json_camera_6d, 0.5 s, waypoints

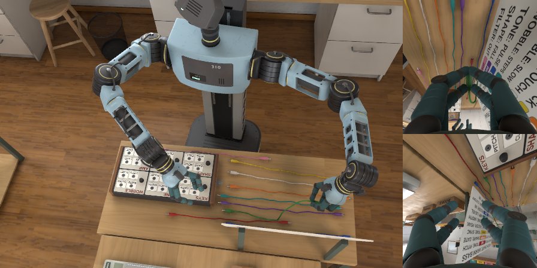R -31 203 1261, 58 70 42, 61 -71 34, 41, tips 19 -28 130, 19 29 131, -19 29 131, -19 -29 131. L 384 224 1222, -29 50 81, -3 85 -53, 0, tips 19 3 131, 19 -6 132, -19 -10 130, -19 8 130. Base. Camera 1383, -8 -48 -87
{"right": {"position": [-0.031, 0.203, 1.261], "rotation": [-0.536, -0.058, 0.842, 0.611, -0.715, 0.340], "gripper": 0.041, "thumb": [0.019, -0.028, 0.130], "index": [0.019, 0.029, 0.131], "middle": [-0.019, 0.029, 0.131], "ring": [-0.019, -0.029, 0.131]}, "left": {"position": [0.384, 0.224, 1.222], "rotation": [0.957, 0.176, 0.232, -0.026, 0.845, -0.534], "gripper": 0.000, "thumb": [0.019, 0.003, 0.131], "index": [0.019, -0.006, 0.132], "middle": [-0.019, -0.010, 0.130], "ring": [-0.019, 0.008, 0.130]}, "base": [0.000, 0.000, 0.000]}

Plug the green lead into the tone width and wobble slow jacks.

{"right": {"position": [0.078, 0.210, 1.296], "rotation": [-0.534, -0.055, 0.844, 0.611, -0.715, 0.340], "gripper": 0.046, "thumb": [0.019, -0.031, 0.132], "index": [0.019, 0.031, 0.131], "middle": [-0.019, 0.031, 0.131], "ring": [-0.019, -0.031, 0.131]}, "left": {"position": [0.271, 0.166, 1.155], "rotation": [0.885, 0.201, 0.421, 0.050, 0.857, -0.514], "gripper": 0.000, "thumb": [0.019, -0.006, 0.127], "index": [0.019, 0.009, 0.125], "middle": [-0.019, 0.000, 0.126], "ring": [-0.019, -0.002, 0.125]}, "base": [0.000, 0.000, 0.000]}
